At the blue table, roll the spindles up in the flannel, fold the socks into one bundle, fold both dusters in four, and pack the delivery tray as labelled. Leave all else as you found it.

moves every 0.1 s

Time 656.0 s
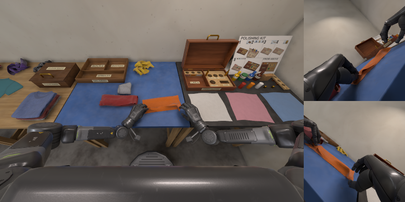C555 R549647330475572565473430566032t515523624i521570626m504570625r487570622l473572609e625577270 L490651337549557566466582454000t514460625i520452625m505451627r487453621l473451610e395601277 E500554

R500502498
hold
hold
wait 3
R500500501
hold
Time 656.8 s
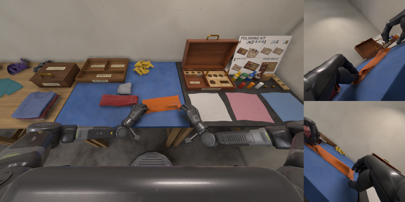C555 R549647330475571566475429566032t515523624i521570626m504570625r487570622l473572609e624579270 L490651337549557565466582454000t514460625i520452625m505451627r487453621l473451610e395601277 E500554

R499499500
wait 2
R499500501
R498502503
R497503504
R497502504
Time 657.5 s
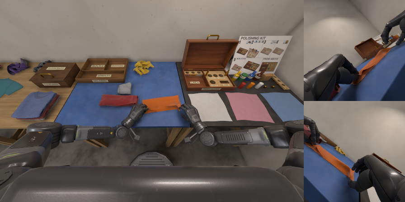C555 R549648331475570567475429566032t515523624i521570626m504570625r487570622l473572609e624579270 L490651337549557565466582454000t514460625i520452625m505451627r487453621l473451610e395601277 E500554

R497502504499501500500
R498502504
R498501505
R497500505
R497500505
